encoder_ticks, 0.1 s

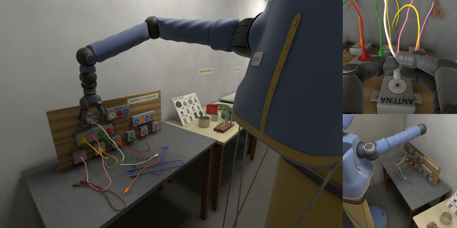R joints 108 49 -127 93 -66 4 91, 817 -462 261, 7 -9 -99, 74 67 0, 0, tips 0 -13 162, 15 2 158, -15 11 161. Torso joints 883. Base. Camera 501 461 610, -13 -94 -31, -99 13 0
3276,2601,598,3111,1297,2089,3082,0,0,-13,162,15,2,158,-15,11,161,883,0,0,2048

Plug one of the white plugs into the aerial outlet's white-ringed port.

3278,2600,596,3110,1299,2082,3073,0,0,13,141,15,-12,149,-15,-10,148,883,0,0,2048
